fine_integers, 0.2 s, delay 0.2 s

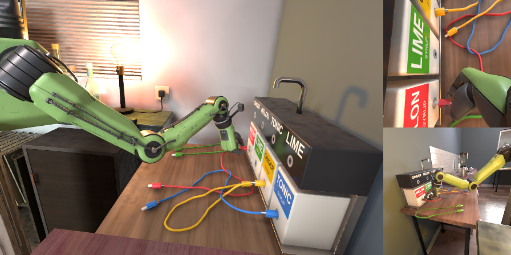R 697 -343 52, 85 -5 -52, -50 -33 -80, 3, tips 11 35 124, 16 60 125, 7 45 63, -10 43 55. Base. Camera 64 -766 393, 60 72 -34, 78 -63 5
69718,-34270,5183,-19044,13840,-11138,275,1072,3475,12351,1552,6043,12515,651,4458,6265,-1015,4309,5544,0,0,0

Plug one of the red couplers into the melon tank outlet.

71189,-35231,5774,-19013,13814,-11177,0,1952,6890,10708,2245,2506,10579,647,4467,6269,-1013,4312,5537,7,0,2
